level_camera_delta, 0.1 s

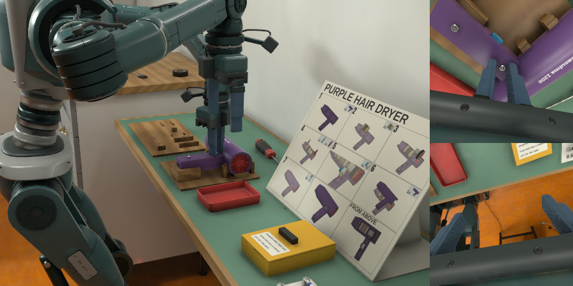R 18 286 941, 0 100 0, 34 0 -94, 110. L 4 478 1271, 0 100 0, 62 0 79, 17. Base. Camera 543, 0 34 94, 100 0 0

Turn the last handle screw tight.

R500500500 L501500501500500500506 B500500500
